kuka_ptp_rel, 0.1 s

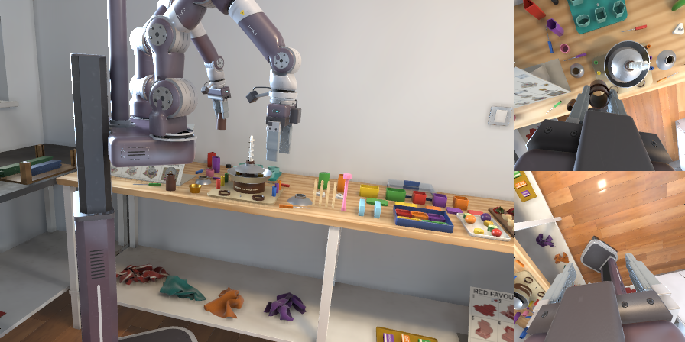R joints 46 -7 37 105 0 45 0, 277 -408 1136, 0 0 -100, -71 -70 0, 94. L joints 24 -1 31 108 -1 28 -1, 398 343 1136, 22 11 -97, 39 -92 -2, 35. Torso joints 826. Base. Camera -193 -1256 1337, 42 87 -25, 90 -42 6

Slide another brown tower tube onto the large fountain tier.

L: PTP_REL {A1 -2.59, A2 2.46, A3 -1.20, A4 -3.19, A5 0.24, A6 2.05, A7 -0.41}
L: GRIP(31.0)
